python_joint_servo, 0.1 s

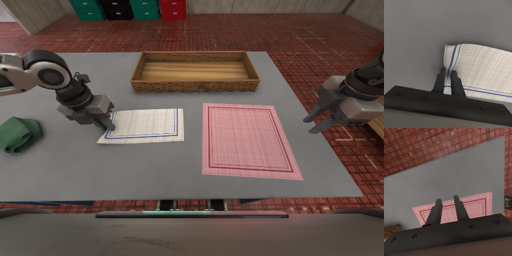R joints 124 84 -123 126 -87 90 -46, 326 -347 872, 0 0 -100, -100 6 0, 29. L joints 107 70 -119 122 89 -75 54, 357 286 813, 0 -3 -100, 6 -100 3, 15. Torso joints 311. Base. Head 0 56. Camera 111 0 1172, 56 0 -83, 0 -100 0
right.servo_j([2.171, 1.474, -2.138, 2.195, -1.512, 1.567, -0.809])
right.gripper.move(0.029)
left.servo_j([1.867, 1.229, -2.070, 2.137, 1.554, -1.308, 0.947])
left.gripper.move(0.015)
torso.move(0.311)
base.move(0.000, 0.000, 0.000)
head.move(0.000, 0.977)

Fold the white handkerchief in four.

right.servo_j([2.171, 1.473, -2.138, 2.194, -1.511, 1.568, -0.808])
left.servo_j([1.859, 1.219, -2.068, 2.138, 1.555, -1.297, 0.954])
left.gripper.move(0.009)
head.move(0.000, 0.975)
